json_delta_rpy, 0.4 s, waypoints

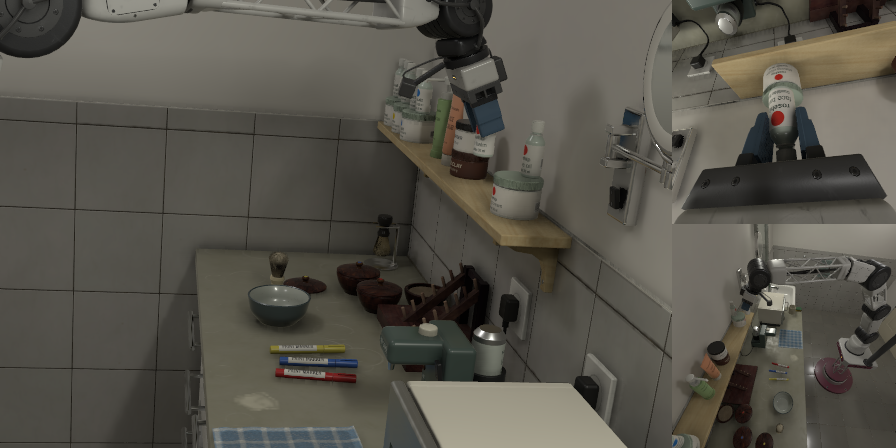R 1036 326 474, 42 0 -91, 0 100 0, 30. Camera 546 -1101 713, 18 95 -27, 98 -16 9

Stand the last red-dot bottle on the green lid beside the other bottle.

{"arm": {"position": {"x": 36.5, "y": -4.3, "z": -13.6}, "rotation": {"roll": 0.0, "pitch": -0.2, "yaw": 0.0}, "grip": 0.26}}
